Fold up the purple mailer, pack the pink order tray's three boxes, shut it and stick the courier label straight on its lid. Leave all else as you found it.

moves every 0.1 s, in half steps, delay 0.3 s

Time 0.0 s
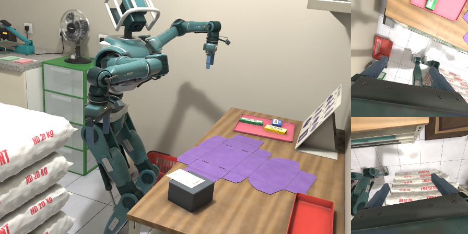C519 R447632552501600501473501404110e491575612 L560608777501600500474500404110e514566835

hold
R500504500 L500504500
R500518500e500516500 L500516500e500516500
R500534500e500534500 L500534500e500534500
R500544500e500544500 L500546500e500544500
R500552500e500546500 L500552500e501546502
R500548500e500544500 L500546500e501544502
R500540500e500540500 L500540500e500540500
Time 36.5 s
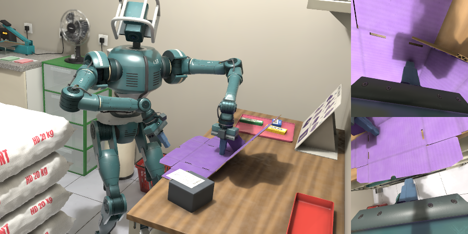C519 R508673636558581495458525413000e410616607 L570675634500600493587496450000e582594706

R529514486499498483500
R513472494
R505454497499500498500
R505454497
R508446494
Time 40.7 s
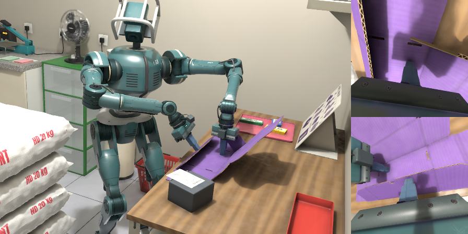C519 R540663619564577494459527413000e432612608 L570675633501600491587495451000e582594707

R446492532504526503500e479486497
R450488525506528499500e477490498
R463464511515526495500
R478442495523520493500
R490460493518512496500
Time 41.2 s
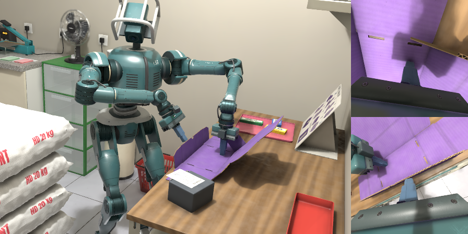C519 R525658627559579482441527424000e425607607 L570675633501600492587495451000e582594707

hold
hold
hold
hold
hold
R505504496
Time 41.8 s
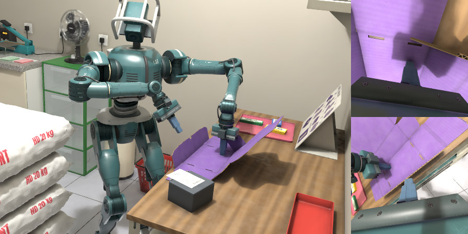C519 R520649627560579484433538436000e419605606 L570675633501600492587495451000e582594706

hold
R503504496
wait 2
R518498458498496496500 L503484507502512504540
R535494418496492491500 L507442510503528505540
R539490404493490490500 L514408507498538505540
R537488408493490490500 L514404511498548505540
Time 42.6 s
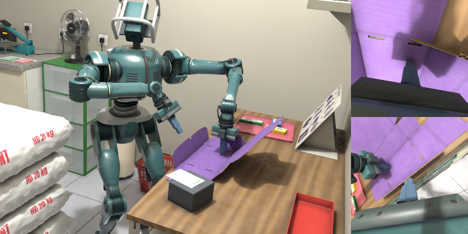C519 R521649627560579484433538436000e419605606 L570675633501600492587495451000e582594706

R539490409495492489500 L518416511499556507540
R538492407495492489500 L520430510500560509500
R538490407493490490500 L521444512499562507500e501486511
R539490409493490490500 L519456513499564507500
R538490407493492490500 L520476515501564506500
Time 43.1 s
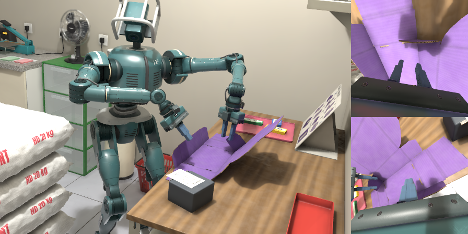C519 R532647603568572486442540429000e419607606 L574654636493600493561499421037e584588714

R535492415493492490500 L522492514501562506500
R522496448 L522500514499562507500
L520506515499564507500
L517520517501562506500
L512536516500556504500
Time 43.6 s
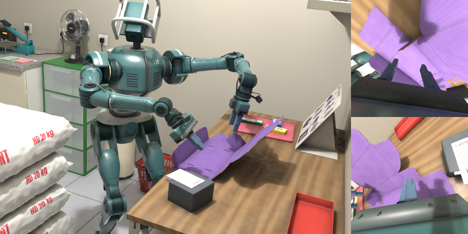C519 R542644577575565488453541422000e430611608 L579643640484599501505502400059e585587715

L501554513499534503500
L491568509e505524502
L486574509e504520505
L486568509
L491542504
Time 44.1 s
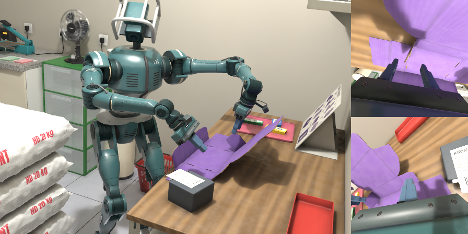C519 R543644575576564488453541422000e431611608 L583649644481598509457500410059e585593714

L496514502
R500500500
hold
hold
hold
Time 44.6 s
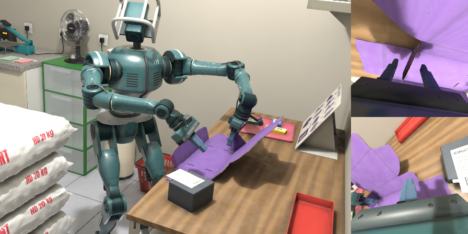C519 R543644575576564488453541422000e431611608 L580665646481598510455500411059e586597714

R500498500 L500498500
L498498501
R499498503
hold
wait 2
L500500500501500502460
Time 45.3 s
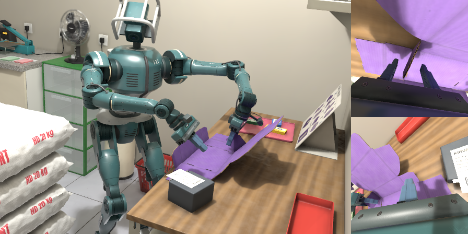C519 R543643576576564488453541422000e431611608 L580664646481598509456500410059e586597714

L500500500501500502460
L500500500500500500460
L500500500500500500460
L500500500500500500462
hold
L500500500
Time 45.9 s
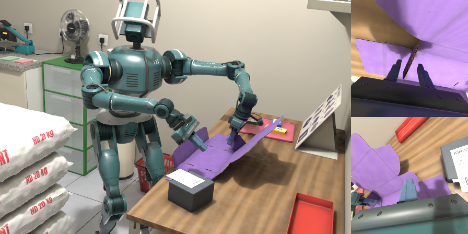C519 R543643576576564488453541422000e431611608 L580664646481598510455500410038e586597714

hold
hold
hold
L499504503496500491500
L494508505488500475500
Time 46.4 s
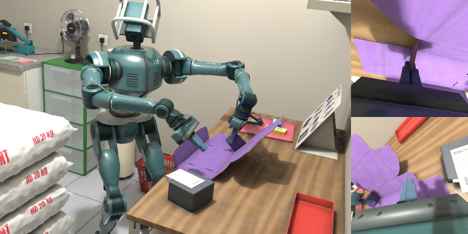C519 R543643576576564488453541422000e431611608 L580664646481598510455500410003e586597714

L490514507482500462500
L488516508480500461500
L488520508480502463500
L488522508483500464500
L488526508483500464500
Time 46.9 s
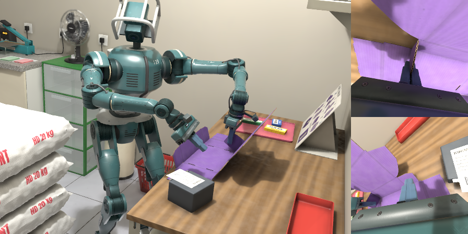C519 R543643576576564488453541422000e431611608 L579666646499600501456500410002e588595719

L488530508484500466500
R515514495 L490528507489500476500
R541540488 L494520505497502493500
R555554485
R551548487
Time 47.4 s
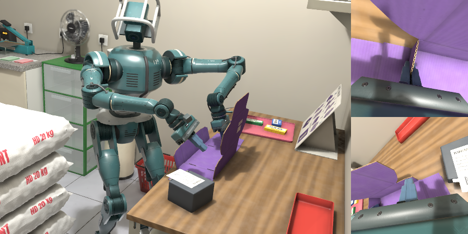C519 R543643576576564488453541422000e431611608 L576670648538591481456500410002e588593720

R544538490e562528529
R539534508e548534528 Le496500497
R540530530
R518526534502500504500
R479528525505498506500
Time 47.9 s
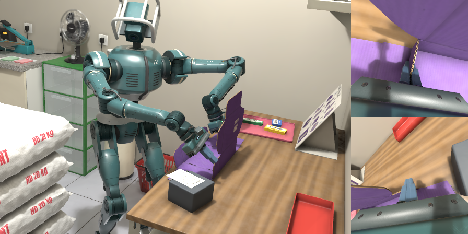C519 R554654573576564489453541422000e447618614 L576671648542588479455500411002e588594719

R454528524510498513500
R452534534515502522500
R464534546514504526500
R477526555515506528500
R489528558514510526500
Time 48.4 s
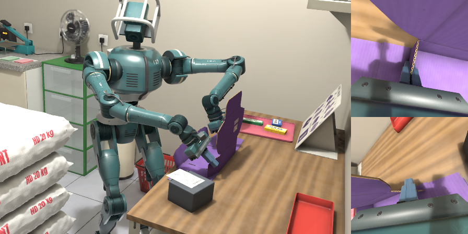C519 R555661581573568492452542423000e446622615 L576671648542588479455500411002e587593719

R503530558514516520500
R519530555509516515500
R536530558505510511500
R550530552502504508500
R554510526495500504500 L498514496502502504500
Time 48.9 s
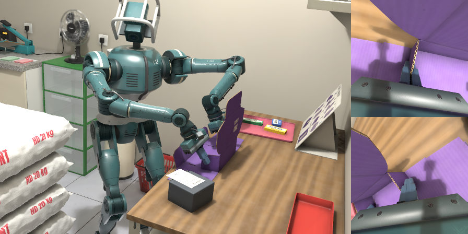C519 R549666593556583495436539434000e446618614 L576671648542588479455500411002e587593719

R536500510 L499514498
hold
hold
hold
hold
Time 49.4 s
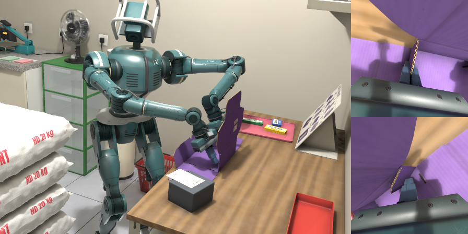C519 R560670603550586492431535437000e458618620 L576671648542588480456500410002e587593719

hold
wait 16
R482496491501500502500
R455490479504498505500
R447478461504492509500
R455466446501484511500
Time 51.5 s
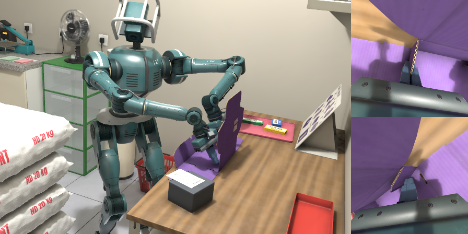C519 R560670603550586492431535437000e458618620 L576671648542588480456500410002e587593719

R447470443500492509500
R426488451501508502500
R436500466500514500500
R471504485500508500500
hold
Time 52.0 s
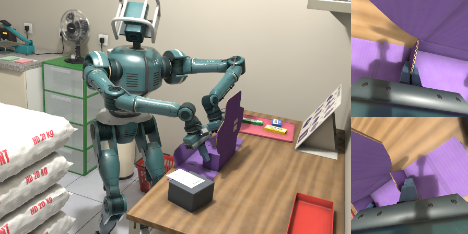C519 R547663592545589497433531433000e450613615 L576671648542588479456500410002e587593719

hold
hold
hold
hold
R502504499
hold
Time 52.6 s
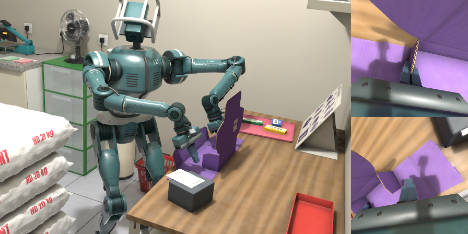C519 R538663588545589494429532437000e441614611 L576671648542588479456500410002e587593719

hold
R496502495
R460502481502508499500
R422504470502516499500
R404508483505514502500
R401512506508508507500
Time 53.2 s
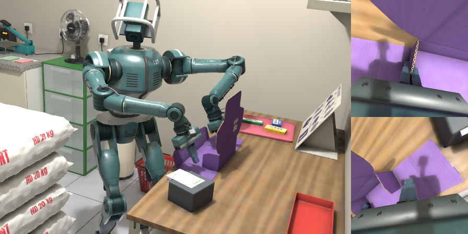C519 R537663587545589494429532438000e441614611 L576671648542588479456500410002e587593719

R403516523511502510500
R410520540512498512500
R447524567519490518500
R491526586526484523500
R537522569520488515500
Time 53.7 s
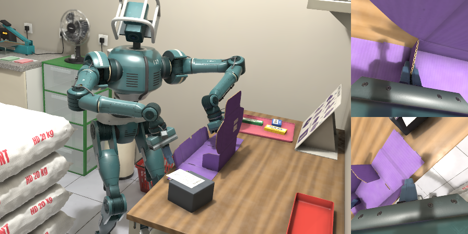C519 R510666587540592495422531446000e417614607 L576671648542588479456500410002e587593719

R563516537510498502500
R566500500503512492500
R560486472499520487500
R561482474496514486500
R565486492495506489500
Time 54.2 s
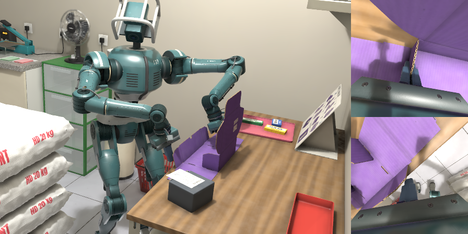C519 R514671603531595511422532446000e422616607 L576671648542588479456500410002e587593719

R563490517
R555496534501500502500
R542502549508496512500
R527508558510494517500
R507514558511490519500
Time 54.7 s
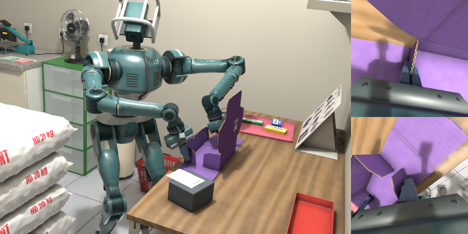C519 R529667600539592506420537452000e434616609 L576671648542588479456499410002e587593719

R492516550510488517500
R492512530507492510500
hold
hold
hold
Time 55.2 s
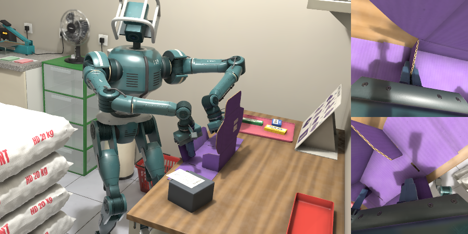C519 R534670615524596516419529449000e446616613 L576671648542588479455500410002e587593719

hold
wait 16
R500498496499500498500
R502486477492498493500
R502472457484496485500
R493462452483494483500
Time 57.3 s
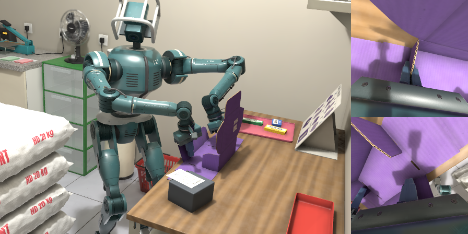C519 R534670616523596517419529448000e446616613 L576671648542588479456500410002e587593719

R481456458485492487500
R471454465487492491500
R471456471487490491500
R485468487480482494500
R501482502468474497500
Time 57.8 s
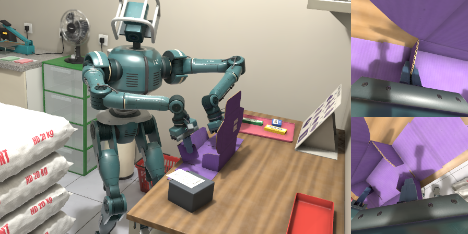C519 R531660606535594506426531440000e439612610 L576671648542588479456500410002e587593719

R509488509463472497500
R511490508463472497500
R511488508463472497500
R509490509466474498500
R506492504479484499500
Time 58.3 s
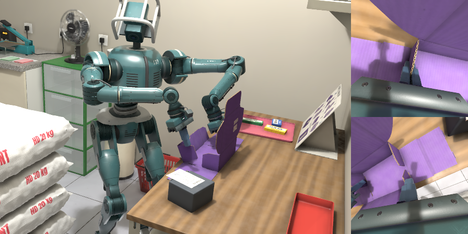C519 R529653605541591489442516420000e432607608 L576671648542588479456500410002e587593719

hold
hold
hold
R500502500500500500540
R500502500500500500540
R502502499500500500540
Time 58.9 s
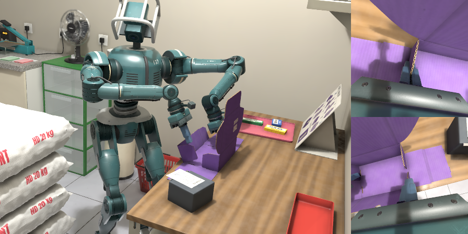C519 R530651606545586478455500410000e431605608 L576671648542589479456500410002e587593719

R502502499500500500538
hold
hold
hold
hold
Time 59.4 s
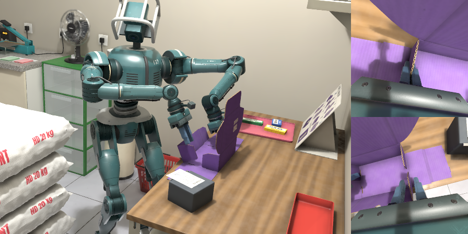C519 R530651606545586477455500410028e431605608 L576671648542589479456500410002e587593719

R506510499
R513524500501498502500
R519538498
R523544492
R523546487
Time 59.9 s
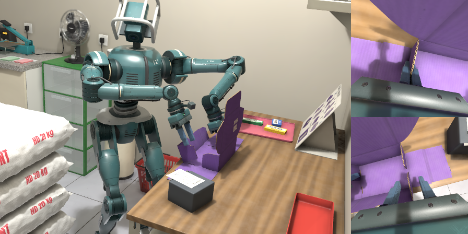C519 R531652606545586477455500410048e431605608 L576671648542589479456500410002e587593719

R525546488
R525546488
R524546489
R525538486
R526524486
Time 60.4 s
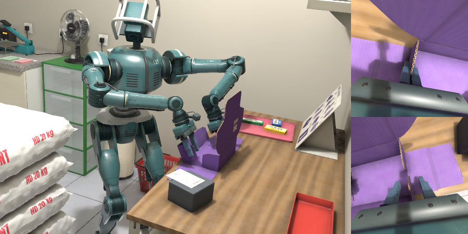C519 R536662604545587478456500410048e437611610 L576671648542589479456500410002e587593719

R529514486
R528518485
R528520485 L501510502502500504500
R528522485499500498500 L502506499503500507500
R522518490 L502502499504500509500
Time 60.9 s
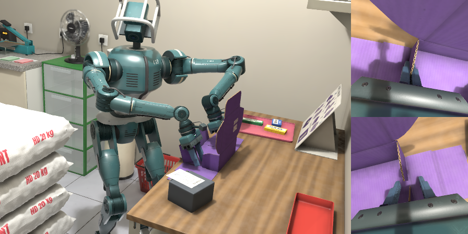C519 R544671601545587478456500410048e445615613 L576671648542589479456500410002e587593719

L502498499504500509500
L502498499503500507500
R499508498
hold
hold
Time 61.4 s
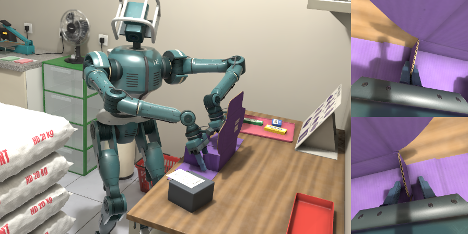C519 R550673598545587479457500410048e451617616 L576670648538591481455500411002e587592720

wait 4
R499508498500500500460
R499508498500500500460
R499508498499500498460
R499508498499500498462
R499508498
hold
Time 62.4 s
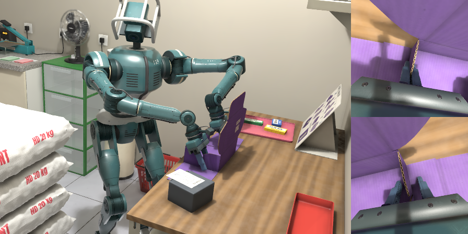C519 R550673598544587479457500410038e451617616 L576670648536591482455500410002e588592720

hold
hold
R500508500499504498500 L506502499500502500500
R501508506499508498500 L513502500500506500500
R501508513497512499500 L521502501500510500500
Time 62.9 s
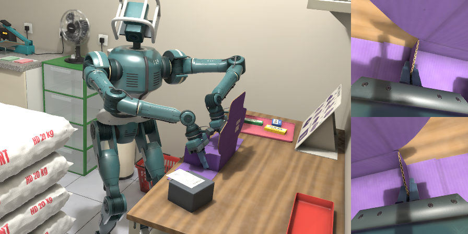C519 R550673598545587479457500410003e451617616 L576670648536591482455500410002e588592720

R500508515497516499500 L527502501500514500500
R500508515497518499500 L531502495498518501500
R498508514497520499500 L533502491498520501500
R497508512499522498500 L532502483498522501500
R493508508499524498500 L530502475498522501500
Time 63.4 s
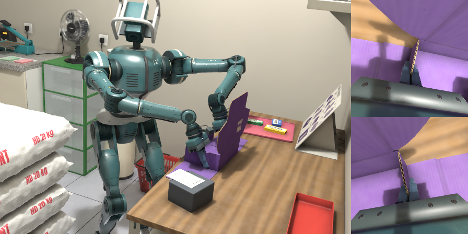C519 R550673600543587475450500414003e452616616 L580670648535591479448500414002e589593723

R490508502497524499500 L526502466498524501500
R488508497497524499500 L523502459498524501500
R488508492499524498500 L518502454498524501500
R485508487499524498500 L514502449498524501500
R485508483498522501500 L509502447498522501500
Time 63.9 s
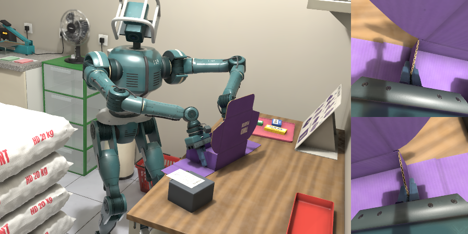C519 R549673603537587467434500425003e454616618 L587670644530591473433500426002e589594726

R484508481498518501500 L504504447498520501500
R484508481498516501500 L500504452498516501500
R487508482500512500500 L497504460498514501500
R491508486500508500500 L496504473498510501500e493500479
L496504486
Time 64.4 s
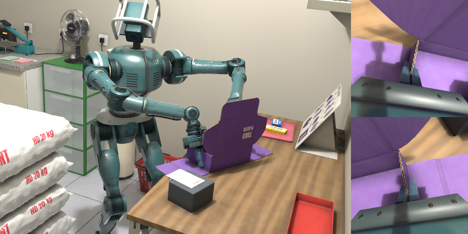C519 R545673599528587459418500443003e455615618 L592670630523592467418500443002e588596718

hold
hold
L502502499500500500500
hold
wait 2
L499502498500500500511
